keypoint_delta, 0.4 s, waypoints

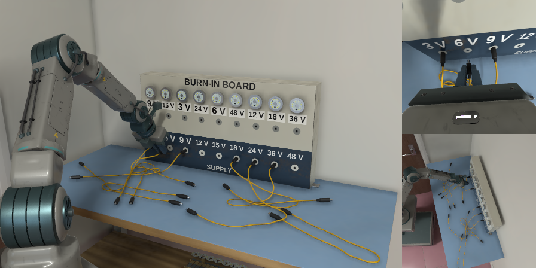R -148 470 1363, 30 77 57, 88 0 -47, 11. Base. Camera 545, -1 29 96, 100 2 0

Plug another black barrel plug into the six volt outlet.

R508502517511498496491498507 B500500500
